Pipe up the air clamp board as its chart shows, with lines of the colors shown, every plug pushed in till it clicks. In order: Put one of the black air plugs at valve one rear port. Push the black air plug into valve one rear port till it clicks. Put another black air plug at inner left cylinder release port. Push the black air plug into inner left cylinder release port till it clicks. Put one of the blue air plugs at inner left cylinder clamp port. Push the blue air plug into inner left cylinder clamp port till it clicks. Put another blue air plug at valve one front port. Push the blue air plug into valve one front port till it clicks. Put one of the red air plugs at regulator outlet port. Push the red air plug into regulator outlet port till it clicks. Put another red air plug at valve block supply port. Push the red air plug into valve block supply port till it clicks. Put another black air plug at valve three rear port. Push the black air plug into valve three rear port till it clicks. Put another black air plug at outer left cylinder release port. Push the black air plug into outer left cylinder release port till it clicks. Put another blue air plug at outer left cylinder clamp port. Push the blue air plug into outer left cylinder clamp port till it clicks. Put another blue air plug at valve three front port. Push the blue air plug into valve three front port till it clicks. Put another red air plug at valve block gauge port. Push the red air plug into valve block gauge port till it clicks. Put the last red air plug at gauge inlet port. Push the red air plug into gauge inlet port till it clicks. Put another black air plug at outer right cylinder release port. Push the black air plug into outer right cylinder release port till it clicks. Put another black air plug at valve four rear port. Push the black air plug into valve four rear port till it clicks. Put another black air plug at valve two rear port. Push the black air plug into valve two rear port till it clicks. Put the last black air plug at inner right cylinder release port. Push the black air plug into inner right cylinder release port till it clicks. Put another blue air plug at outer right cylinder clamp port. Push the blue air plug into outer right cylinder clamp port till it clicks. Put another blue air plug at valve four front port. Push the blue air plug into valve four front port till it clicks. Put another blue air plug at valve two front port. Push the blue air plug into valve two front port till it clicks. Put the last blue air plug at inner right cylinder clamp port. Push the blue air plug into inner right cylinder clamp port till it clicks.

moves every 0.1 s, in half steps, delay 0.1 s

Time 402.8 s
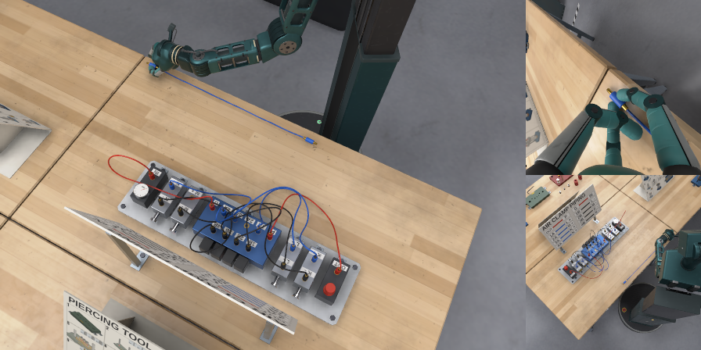C564 R414804502441574532565567465022t500529607i513508652m488507653e522755490

hold
hold
hold
R500500500
R500498500
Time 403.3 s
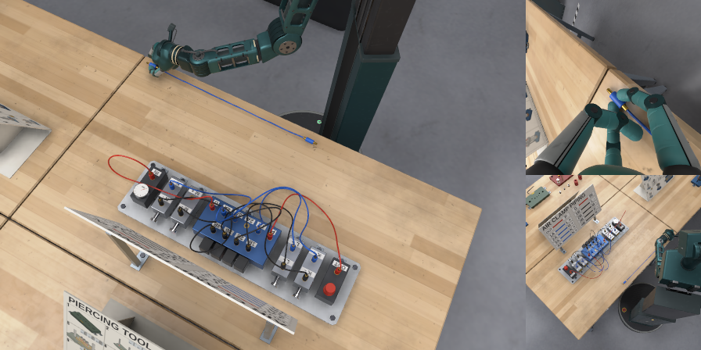C564 R414804502441574532565567465022t500530606i513508652m489507652e522755490

R500496500
hold
Rt500500499
R500500500t500499498
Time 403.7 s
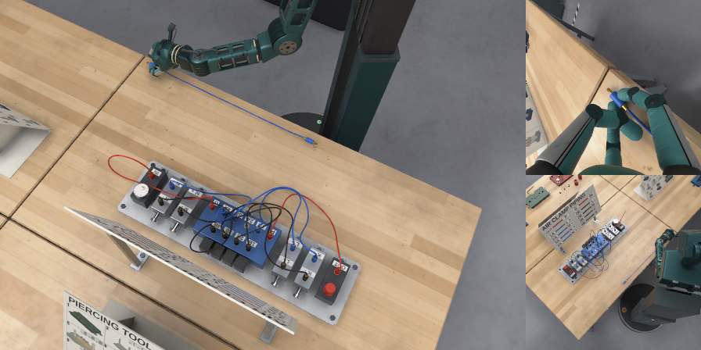C564 R414804502441574532565567465022t500529605i514508653m489506652e523755490

Ri491495499m510494496
Ri486492493m515492491
Rt500500501i485491492
Rm512493492
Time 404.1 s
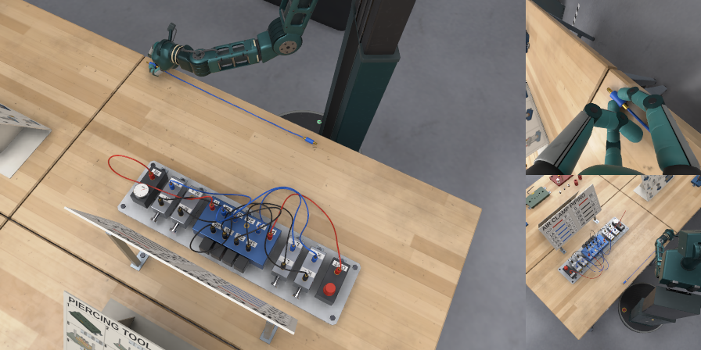C564 R414804502441574532565567465020t500529604i514508654m492505651e523755490

Rt500501502m511494493
Rt500501502i485491491m511494493
Rm510495494
hold
hold
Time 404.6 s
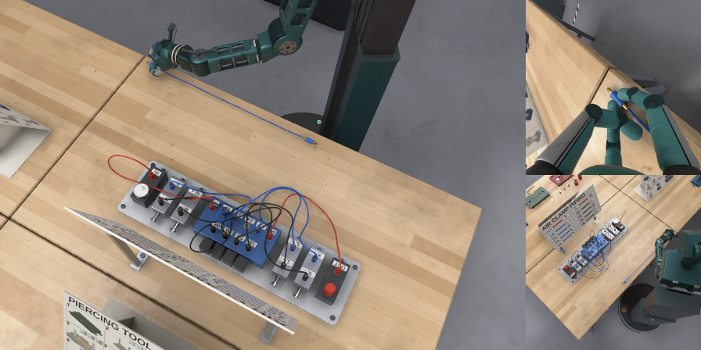C564 R414804502441574532565567465020t500530607i514508654m492505651e523755490

hold
R502486499
R507470496
R516454486498502499500
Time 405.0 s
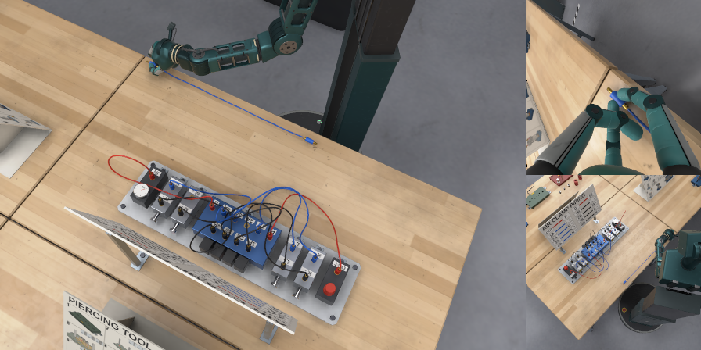C564 R415801502441574532565567465020t500530606i514508654m492505651e524755490

R524444471496502499500
R536438445489502493500
R544440423480502488500
R547448405476502483500
